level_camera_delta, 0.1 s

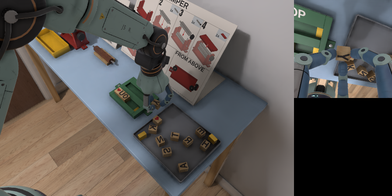R 9 614 461, 6 100 -3, 52 -6 -85, 24, tips 0 -21 146, 19 12 146, -13 8 144. Base. Camera 687, -2 79 62, 100 3 0

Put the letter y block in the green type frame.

R474499513499456498485t500503498i497496499m500500500 B500500500
